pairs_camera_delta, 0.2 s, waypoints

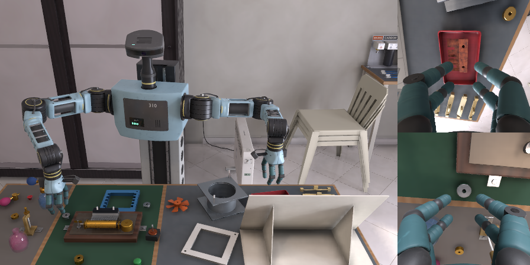R -524 277 1402, 0 89 45, 9 45 -89, 37, tips 18 -26 131, 19 26 131, -19 26 131, -19 -26 131. L 285 178 1464, 0 89 45, -19 -44 88, 31, tips 19 23 131, 19 -24 131, -19 -23 131, -19 23 131. Base. Camera 1733, 0 -89 -45

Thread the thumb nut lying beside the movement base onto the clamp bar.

R: position x=+0 y=+15 z=+7 grip=+1 thumb thumb_x=+0 thumb_y=+0 thumb_z=+0 index index_x=+0 index_y=+0 index_z=+0 middle middle_x=+0 middle_y=+0 middle_z=+0 ring ring_x=+0 ring_y=+0 ring_z=+0 | L: position x=+0 y=+0 z=+0 grip=+1 thumb thumb_x=+0 thumb_y=+0 thumb_z=+0 index index_x=+0 index_y=+0 index_z=+0 middle middle_x=+0 middle_y=+0 middle_z=+0 ring ring_x=+0 ring_y=-1 ring_z=+0 | base forward=+0 left=+0 turn_left=+0.0
